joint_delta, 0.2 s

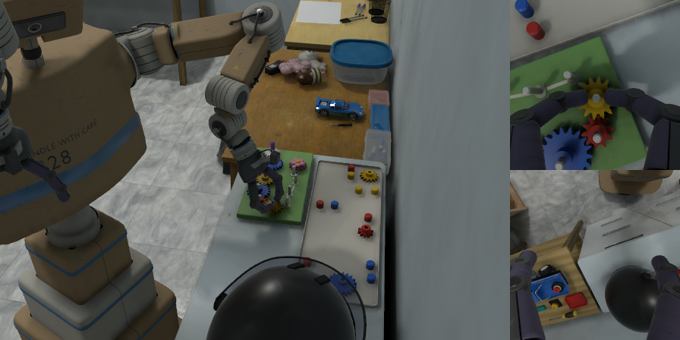R joints 167 11 -146 85 -85 72 37, 344 -278 357, 0 0 -100, 0 100 0, 126, tips 0 -74 146, 0 74 147. L joints 109 38 -121 132 -69 -35 -85, 417 275 26, 53 5 -85, 8 -100 -1, 15, tips 0 17 130, 0 -14 131. Torso joints 433. Base. Camera 921 -544 856, -45 66 -60, 83 56 0

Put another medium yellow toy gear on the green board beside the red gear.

L502500501501498503501509t500506500i500494500 B500500500
